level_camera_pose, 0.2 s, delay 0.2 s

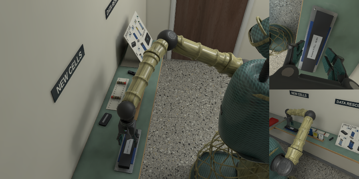R -54 1055 779, 0 100 -1, -98 1 20, 68. Base. Camera 1981, -1 67 75, 100 2 0
R486764445500600499402501520068 B500500500

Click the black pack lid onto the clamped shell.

R496748447501600499402501520068
